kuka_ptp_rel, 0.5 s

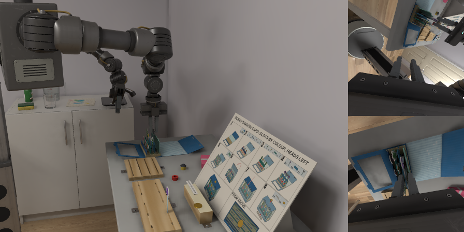R joints 85 3 -116 80 -63 -1 90, 520 -57 100, 0 0 -100, 98 -22 0, 13. L joints 78 45 -116 90 -29 42 -44, 444 191 140, -30 -77 -56, 4 -60 80, 24. Torso joints 871. Base. Camera -68 -1323 602, 46 84 -30, 88 -48 1

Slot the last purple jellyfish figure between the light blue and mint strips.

R: PTP_REL {A1 2.01, A2 0.81, A3 0.19, A4 2.73, A5 -0.53, A6 0.71, A7 1.62}
L: PTP_REL {A1 -0.49, A2 -0.26, A3 -0.14, A4 -0.53, A5 0.28, A6 0.02, A7 -0.35}
SET_torso({t1 4.8})
